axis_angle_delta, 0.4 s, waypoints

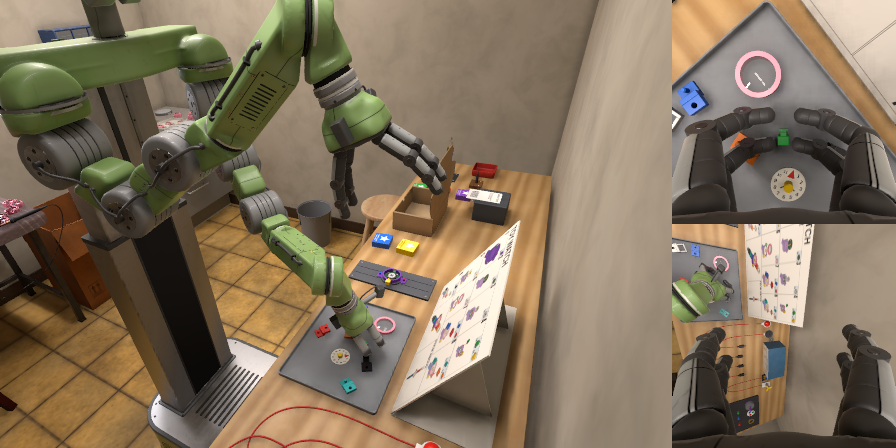R 694 -94 486, 41 11 -90, 90 8 42, 126, tips 18 -74 147, 18 74 147, -18 74 147, -18 -74 147. L 613 13 20, 24 29 -93, 76 -65 0, 18, tips 18 17 131, 18 -17 130, -18 -17 131, -18 17 131. Base. Camera 866 -565 748, -41 74 -53, 89 46 -5

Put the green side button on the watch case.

right position: 0.0 0.0 0.0
left position: 0.0 0.0 -0.3; rotation: -0.50 -0.86 -0.06 0.1; gripper: 0.8; thumb: 0.0 -0.6 0.0; index: 0.0 0.4 0.0; middle: 0.0 0.5 0.0; ring: 0.0 -0.5 0.0
base: 0.0 0.0 0.0
